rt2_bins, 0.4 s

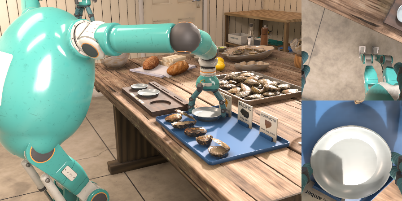R 426 -426 32, -2 0 -100, -33 95 1, 114, tips 0 -67 146, 12 64 147, -12 64 147. L 355 280 330, 0 0 -100, 0 -100 0, 126, tips 0 75 145, 12 -74 147, -12 -74 147. Base. Camera -635 -1291 531, 63 71 -31, 74 -67 -4

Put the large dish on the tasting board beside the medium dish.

0 124 153 155 128 128 132 55 128 128 128 128 128 128 128 128 128 128 128 128 128 128 128 0 128 128 128 128 128 128 128 128 128 128 128 128
